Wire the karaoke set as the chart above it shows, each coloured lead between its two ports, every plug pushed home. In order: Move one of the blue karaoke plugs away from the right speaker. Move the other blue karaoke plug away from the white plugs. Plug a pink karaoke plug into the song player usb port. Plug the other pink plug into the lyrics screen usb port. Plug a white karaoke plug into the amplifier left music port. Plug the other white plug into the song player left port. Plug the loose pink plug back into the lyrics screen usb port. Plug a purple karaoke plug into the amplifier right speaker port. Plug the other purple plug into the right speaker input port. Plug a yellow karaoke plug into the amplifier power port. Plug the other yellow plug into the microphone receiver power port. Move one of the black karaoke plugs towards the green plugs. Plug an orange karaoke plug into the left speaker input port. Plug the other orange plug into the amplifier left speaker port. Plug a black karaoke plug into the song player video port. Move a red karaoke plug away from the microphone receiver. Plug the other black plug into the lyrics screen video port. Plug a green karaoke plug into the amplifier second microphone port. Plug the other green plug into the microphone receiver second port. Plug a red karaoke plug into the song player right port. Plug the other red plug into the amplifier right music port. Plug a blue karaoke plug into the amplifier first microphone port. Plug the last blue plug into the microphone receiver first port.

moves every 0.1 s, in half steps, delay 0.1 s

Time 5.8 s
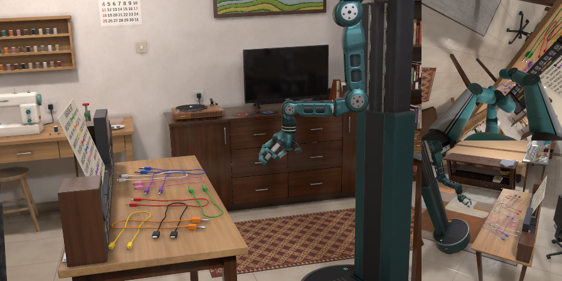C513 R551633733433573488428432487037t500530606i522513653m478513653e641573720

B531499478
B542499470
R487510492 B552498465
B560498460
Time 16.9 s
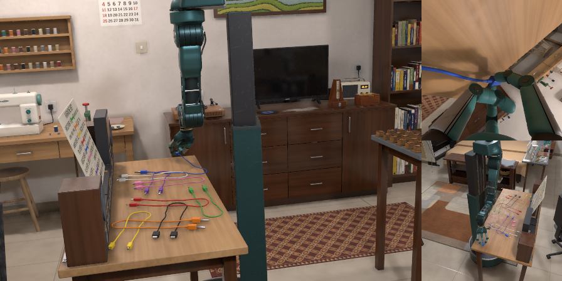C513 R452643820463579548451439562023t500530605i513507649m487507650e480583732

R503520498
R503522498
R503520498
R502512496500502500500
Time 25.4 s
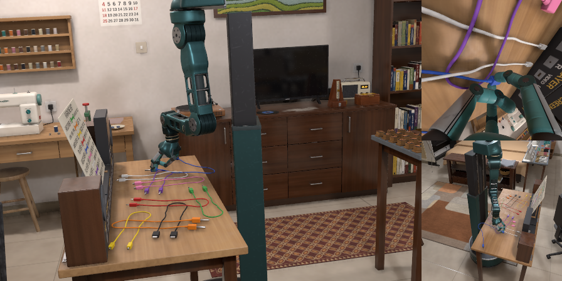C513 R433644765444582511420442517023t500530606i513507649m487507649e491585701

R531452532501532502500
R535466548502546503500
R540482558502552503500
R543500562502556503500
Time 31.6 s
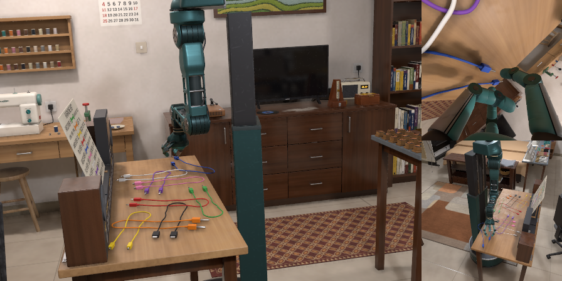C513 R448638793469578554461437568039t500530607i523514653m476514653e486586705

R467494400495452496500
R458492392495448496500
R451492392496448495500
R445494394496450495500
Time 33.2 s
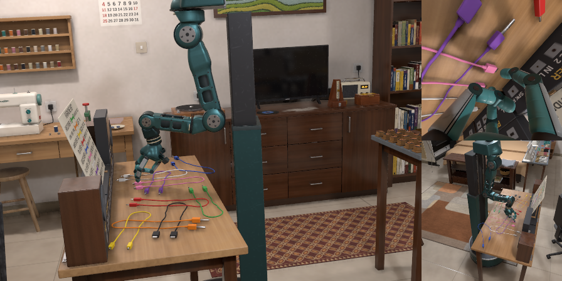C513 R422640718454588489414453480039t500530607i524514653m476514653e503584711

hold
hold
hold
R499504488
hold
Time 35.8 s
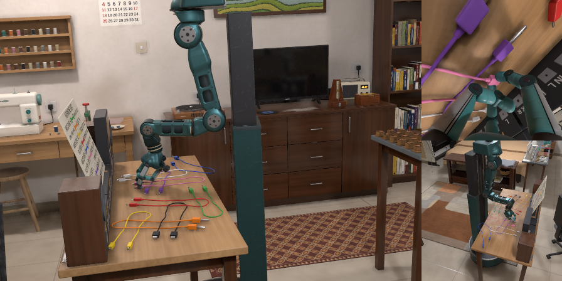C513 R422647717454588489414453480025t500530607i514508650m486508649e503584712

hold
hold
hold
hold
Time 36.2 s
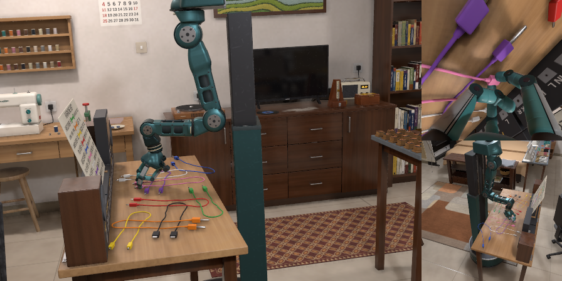C513 R422647717454588489414453480025t500530607i514508650m486508649e503584712

hold
hold
hold
hold
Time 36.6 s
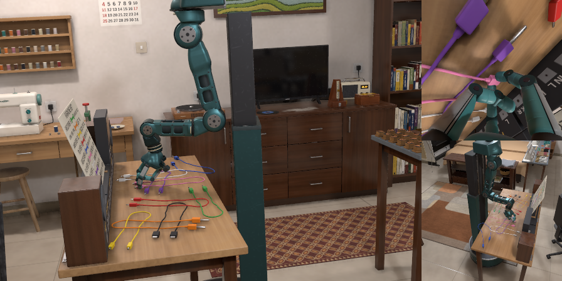C513 R422647717454588489414453480024t500530607i514508650m486508649e503584712

hold
hold
hold
hold
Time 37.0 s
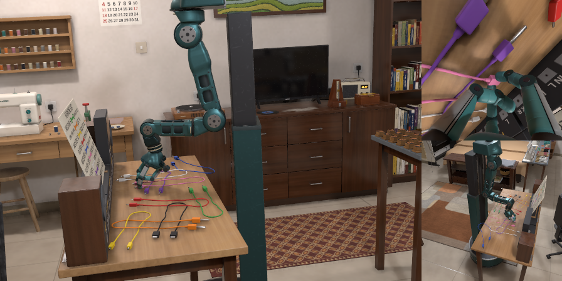C513 R422647717454588489414453480025t500530607i514508650m486508649e503584712

hold
hold
hold
hold
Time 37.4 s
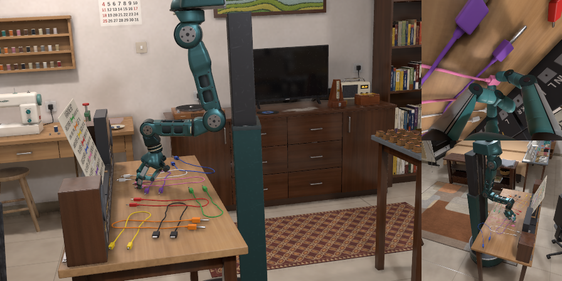C513 R422647717454588489414453480025t500530607i515509650m486508649e503584712

hold
R500478493
R497456500
R487454529
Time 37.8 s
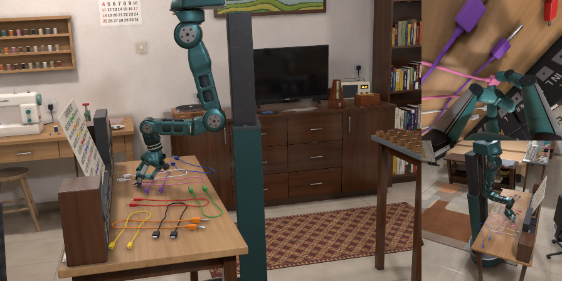C513 R422644717454588489414453480025t500530607i515509650m486508649e503584712

R474466566500500503500
R463478592
R455484605500502503500
R449486607501502504500
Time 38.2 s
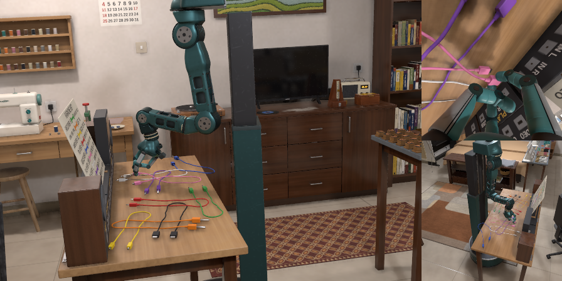C513 R416637732453587488415451481025t500530607i515509650m486508649e496585709

R448486605501502504500
R448488605501502504500
R451490605501502504500
R453496609
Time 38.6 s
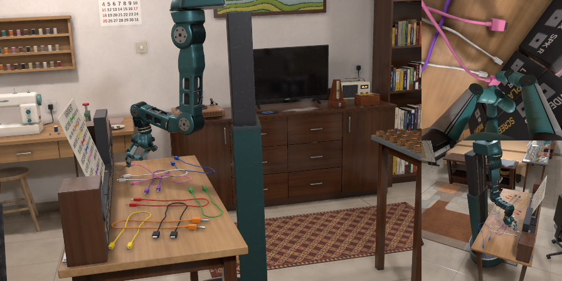C513 R405634756450585487416448482025t500530607i515509650m486508649e479586715

R456504606501502504500
R459516590
R458526568
R458528534502500503500
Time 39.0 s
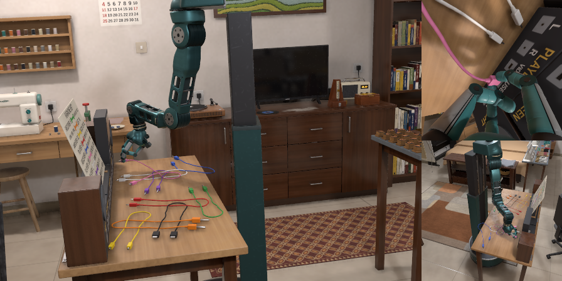C513 R396635775447584487418446483025t500530607i515509650m487508649e465582729

R465524506
R481514494
hold
hold
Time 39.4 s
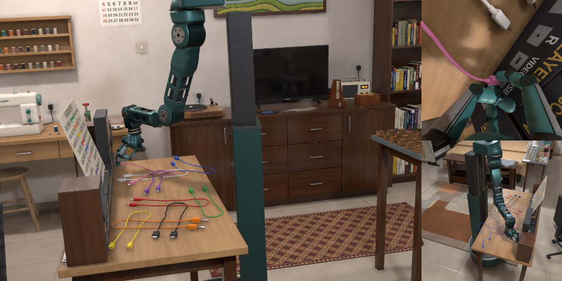C513 R389641780447584487418445483025t500530607i515509650m487508649e459579734

hold
R497492500
hold
R496490501
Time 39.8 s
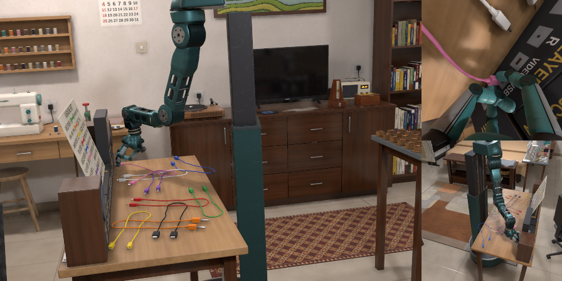C513 R389641780447584487418446483025t500530607i515509650m487508649e459579734

R498488504
R498488504
hold
hold
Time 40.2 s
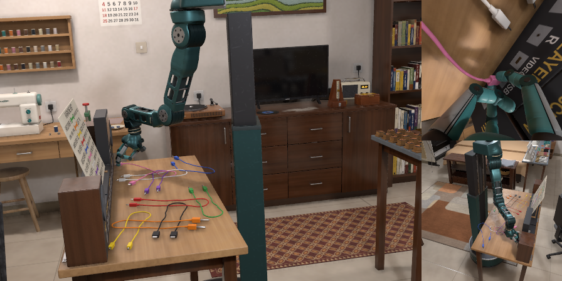C513 R389641780447584487418446483025t500530607i515509650m487508649e458579734

hold
hold
hold
hold
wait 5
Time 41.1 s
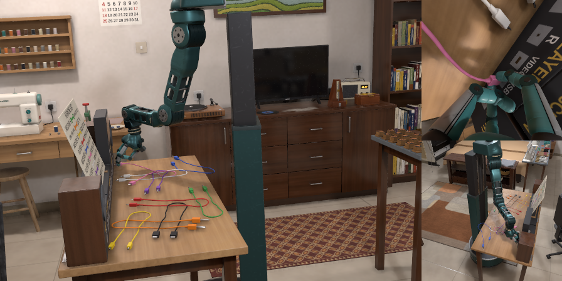C513 R389641780447584487418446483025t500530607i515509650m487508649e458579734

hold
hold
hold
hold
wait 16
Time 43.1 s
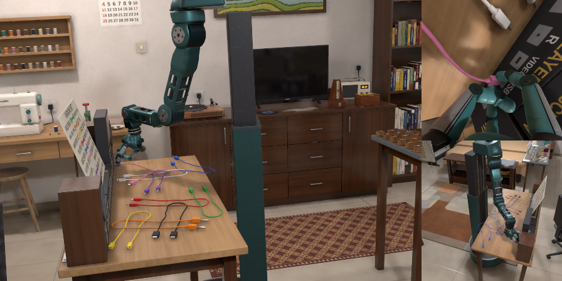C513 R389641780447584487418446483025t500530607i515509650m487508649e458579734

hold
R498494497505504504500
R497498492506508505500
R493498490506508505500
R488496491
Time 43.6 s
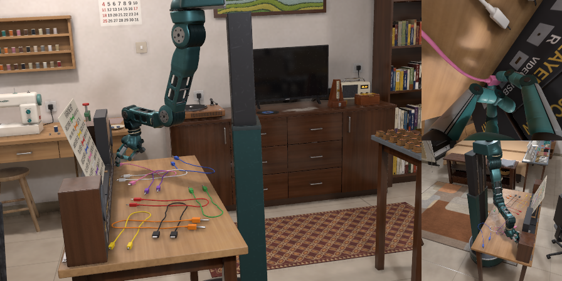C513 R389641779446583491418445485025t500530607i515509650m487508649e459580733

R486496495
R485494496
R488492497502500503500
hold
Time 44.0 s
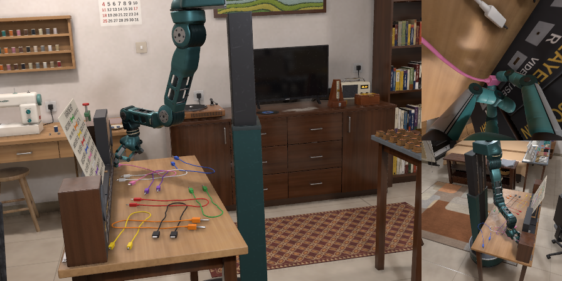C513 R387641779446584492418445486025t500530607i515509650m487507648e459579733

hold
hold
R482490499
R473490497
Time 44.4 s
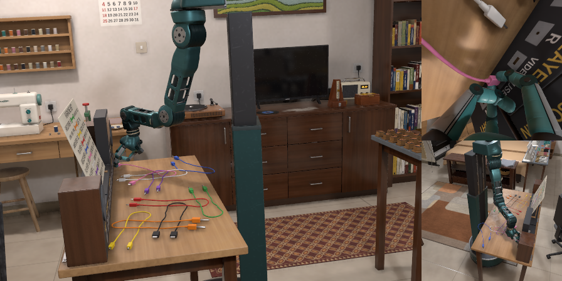C513 R387641779446584492418445486025t500530607i515509650m487507648e459580733

R468488496504500505500
R463484497
hold
hold
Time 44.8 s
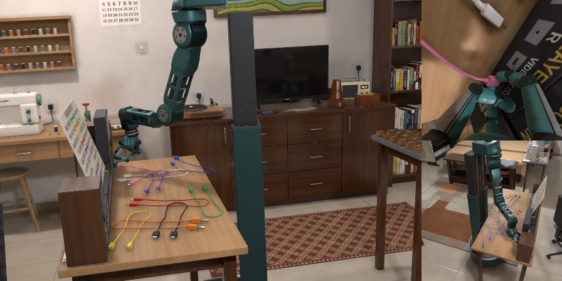C513 R386642778447584492417446487025t500530607i514508649m486508648e457579733

R480484503
R492486503
R500488503t500500499
R507490502
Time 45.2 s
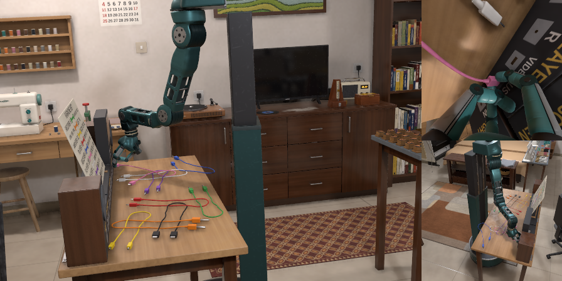C513 R385641778445583492418445486025t500530607i514508649m486508648e457579733

hold
R506492501501500502500
R507494502
hold
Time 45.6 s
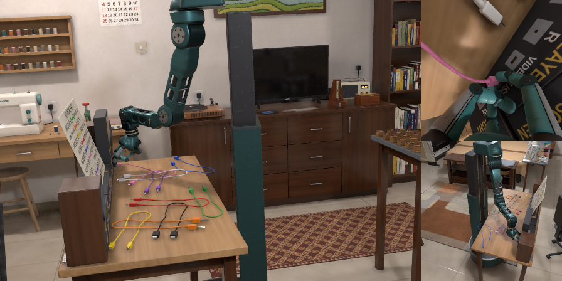C513 R385641778445583492418444485025t500530606i515509650m486508649e458580732

Rt500500501i499499498m500500498
Ri509505498m491505498
hold
R503496498i509505498m491505498
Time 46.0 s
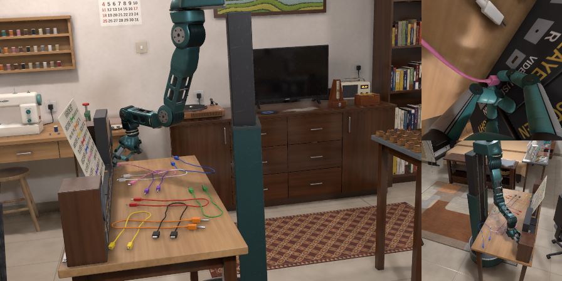C513 R386641779445583492418444485031t500530607i519511649m483510647e459580733

Ri507504501m492505502
Ri502501503m496502504
Ri499499504m500500504
Rm502499503
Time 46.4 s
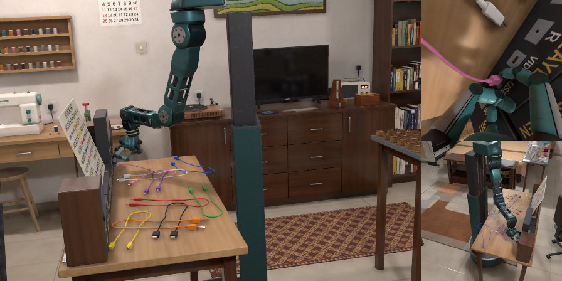C513 R386641779445583492418444486043t500530607i527515649m474515649e459580732

Ri496497503m502499502
Ri497498503
Ri499499501
hold
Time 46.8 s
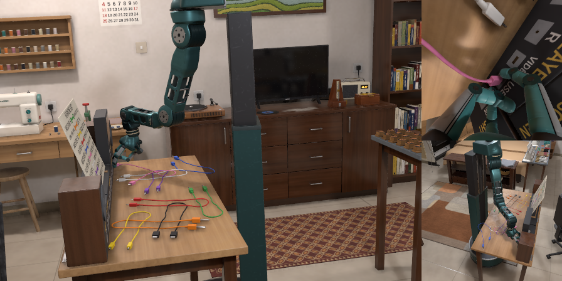C513 R386641779445583492418444486039t500530607i523513654m476514652e459580732

Ri502501498
hold
hold
R502496499
Ri500500501
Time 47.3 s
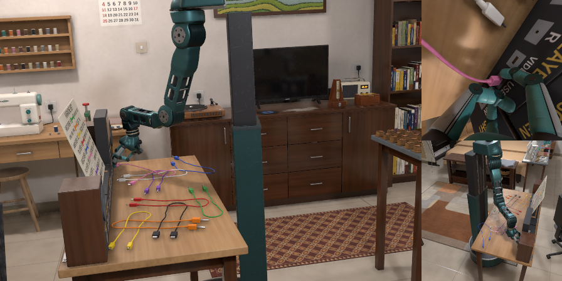C513 R386641779445583492418444486040t500530607i524514652m476514652e459580732

hold
hold
R512476499
R524458495500496500500
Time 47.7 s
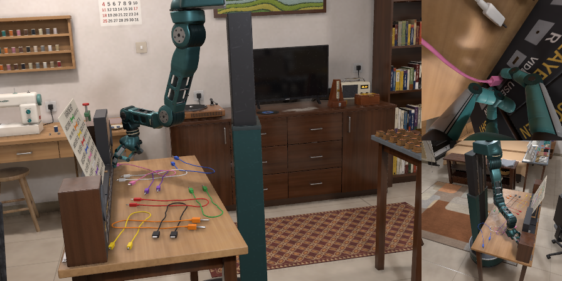C513 R387641779445583492418444486040t500530607i524514653m476514652e459580732

R534458475500482503500
R536468451499466508500
R539486432497454512500
R540502423492450513500
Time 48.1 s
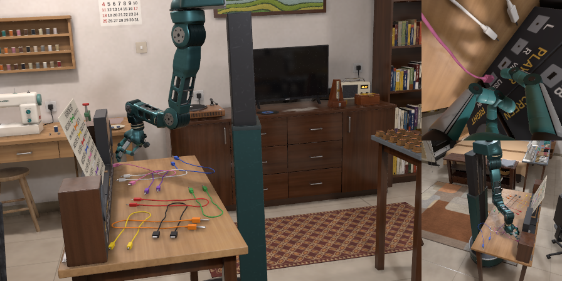C513 R393633772444581482424441473040t500530607i524514653m476514652e464582729

R543512416492448513500
R542516415492450513500
R540520416491450512500
R538524423489448508500
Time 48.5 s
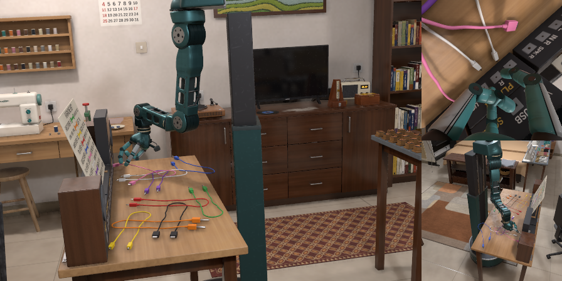C513 R402635755448574458444433452040t500530607i524514653m476514652e474585721

R534528428489448508500
R530528433490450507500
R526524444491458504500
R521520457494468502500
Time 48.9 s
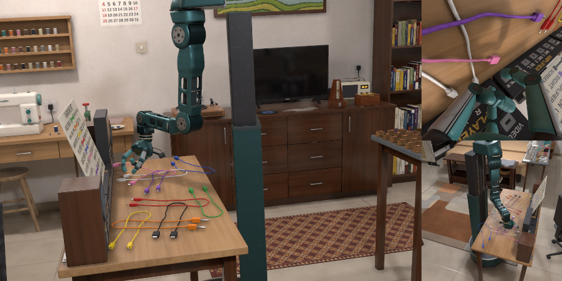C513 R409640740464568436468426441040t500530607i524514653m476514652e477585717

R511512475497482502500
hold
hold
hold
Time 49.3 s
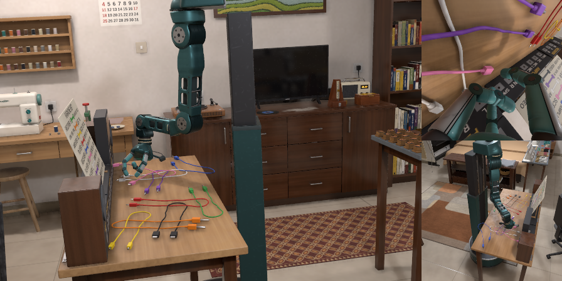C513 R411641736471565430475424439040t500530607i524514653m476514652e478585717

hold
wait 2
R501504494
hold
hold
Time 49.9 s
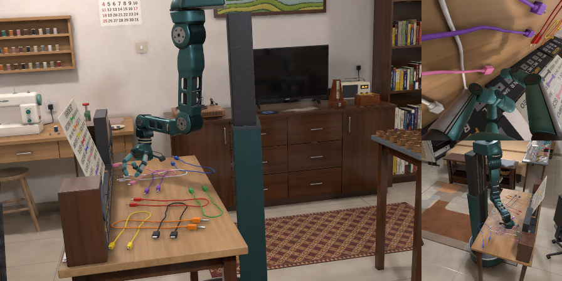C513 R411642736471565430475424439040t500530607i524514653m476514652e478585717

hold
R504518495
R505536494500502500500
R504540492
R504530495502502499500
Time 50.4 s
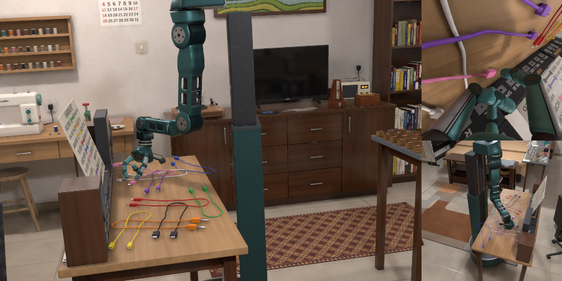C513 R411645736471565430475424440040t500530607i524514653m476514652e478585717

R502518496
hold
hold
hold
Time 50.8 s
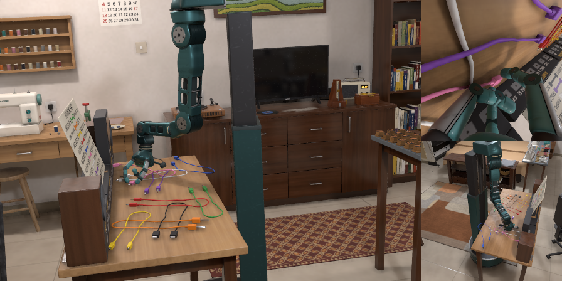C513 R411649735470566431474425439040t500531606i524514653m476514652e477585717

Ri491495502m509495502
Ri481489491m519489491
Ri481489491m519489491
Ri481489489m519489489
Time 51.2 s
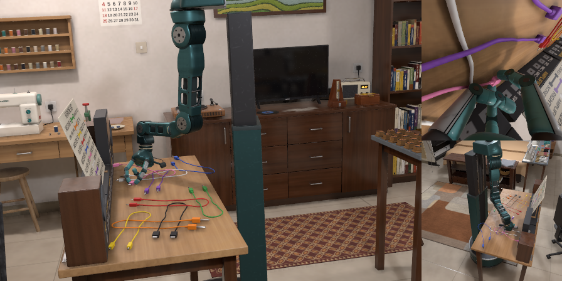C513 R411649735470566431474425439027t500531606i515509652m485508651e477585717

Ri482489488m518490488
hold
hold
hold
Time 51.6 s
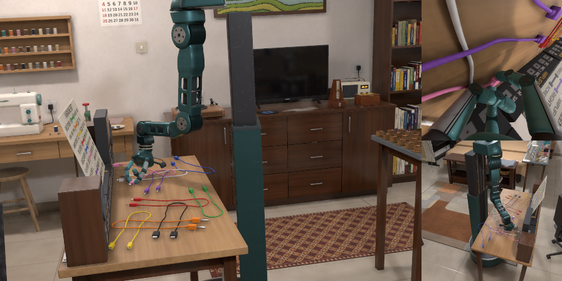C513 R411649735470566431474425439025t500530606i515509651m487508649e477585717

hold
hold
hold
hold
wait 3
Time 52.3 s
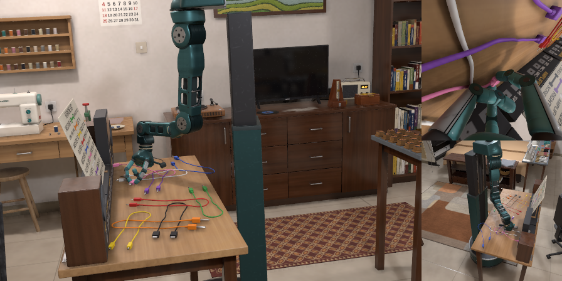C513 R411649735470566431474425439025t500530606i515509651m487508649e477585717

hold
hold
R502478496
R500454500498504501500
R495440511497518502500
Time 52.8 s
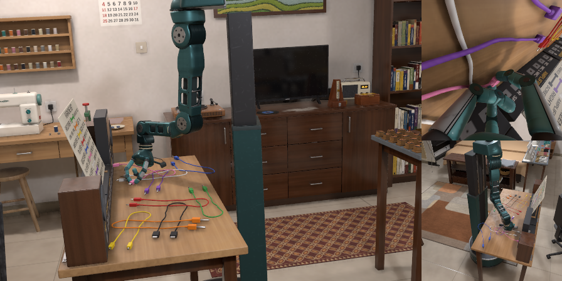C513 R411647736470566431474425439025t500530607i515509651m487508649e478586717

R494440522497534502500
R491448532495546504500
R489458535495550504500
R486464538495552504500
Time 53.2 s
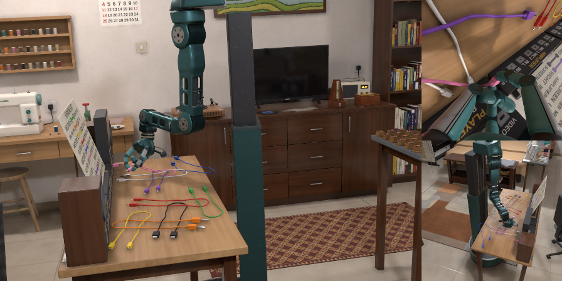C513 R409635741455564438463423448025t500530607i515509651m487508649e480586715

R484466536495554504500
R486466535495554506500
R486468535498552507500
R479468533498550507500
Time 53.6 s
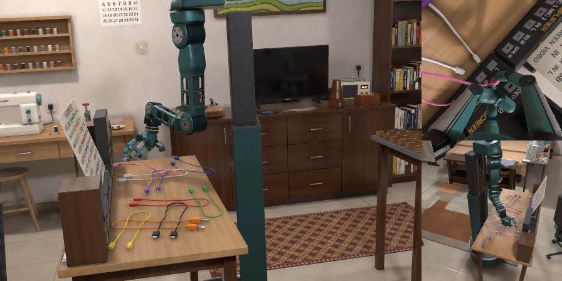C513 R405627750432561458448420468025t500530607i515509651m487508649e483586713

R473472527498546504500
R465486513500532503500
R460500500500516503500
R474506495
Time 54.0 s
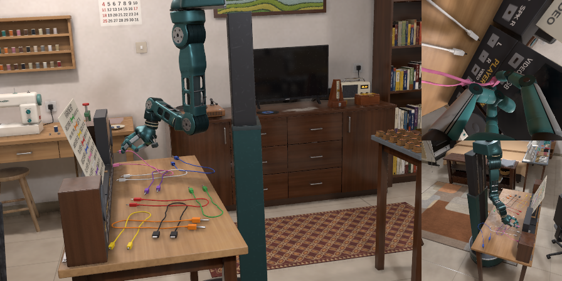C513 R400621757421558480444419485025t500530607i515509651m487508649e483586712

hold
hold
hold
hold
